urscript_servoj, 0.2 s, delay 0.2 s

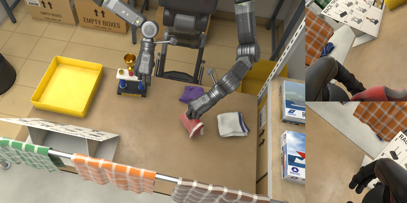R joints 108 31 -119 114 56 -64 95, 477 -96 223, 0 0 -100, 100 0 0, 21, tips 15 29 124, 24 65 125, 6 65 125, -10 40 66, -21 39 59. L joints 35 21 -23 86 55 -66 -35, 558 121 130, 19 -13 -97, -57 80 -21, 4, tips 12 -30 124, 24 -48 125, 7 -50 126, -10 -43 56, -22 -42 51. Torso joints 392. Base. Camera 1177 70 1173, -53 -11 -84, -22 98 1
servoj([1.8911, 0.5489, -2.0687, 1.9863, 0.9852, -1.1157, 1.6520]) # right
rq_move(200) # right
set_thumb([0.015, 0.029, 0.124]) # right
set_index([0.024, 0.065, 0.125]) # right
set_middle([0.006, 0.065, 0.125]) # right
set_ring([-0.010, 0.040, 0.066]) # right
set_little([-0.021, 0.039, 0.059]) # right
servoj([0.6032, 0.3688, -0.4073, 1.5077, 0.9587, -1.1597, -0.6045]) # left
rq_move(245) # left
set_thumb([0.012, -0.030, 0.124]) # left
set_index([0.024, -0.048, 0.125]) # left
set_middle([0.007, -0.050, 0.126]) # left
set_ring([-0.010, -0.043, 0.056]) # left
set_little([-0.022, -0.042, 0.051]) # left
set_torso([0.392])
set_base([0.000, 0.000, 0.0000])

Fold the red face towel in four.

set_thumb([0.015, 0.028, 0.125]) # right
set_little([-0.021, 0.039, 0.058]) # right
servoj([0.5318, 0.3140, -0.3682, 1.5655, 0.6912, -1.0210, -0.3541]) # left
rq_move(255) # left
set_thumb([0.019, -0.067, 0.109]) # left
set_index([0.018, -0.032, 0.117]) # left
set_middle([0.004, -0.034, 0.116]) # left
set_little([-0.021, -0.042, 0.052]) # left
